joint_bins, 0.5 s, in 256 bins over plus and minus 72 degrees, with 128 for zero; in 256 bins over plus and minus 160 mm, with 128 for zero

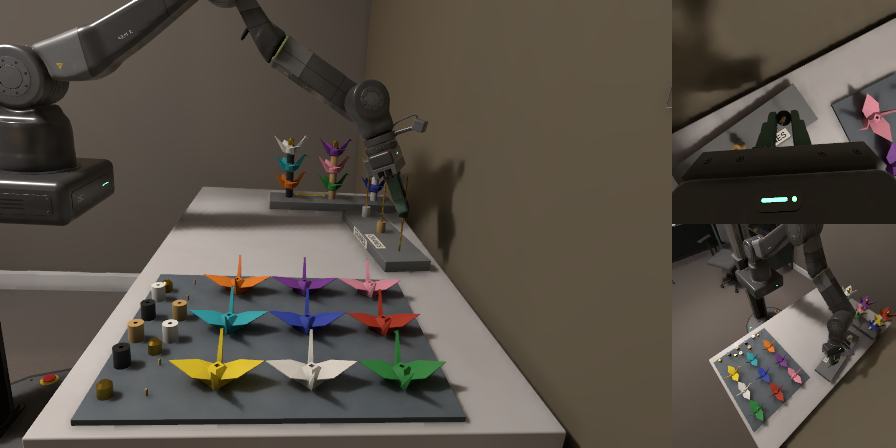R joints -1 68 52 -15 37 -148, 825 -89 127, 40 -15 -91, -36 -93 0, 19. Torso joints 529. Base. Camera 598 -1026 381, 9 95 -31, 99 -7 7

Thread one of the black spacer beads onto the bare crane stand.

128 138 127 124 119 133 0 128 128 128 128
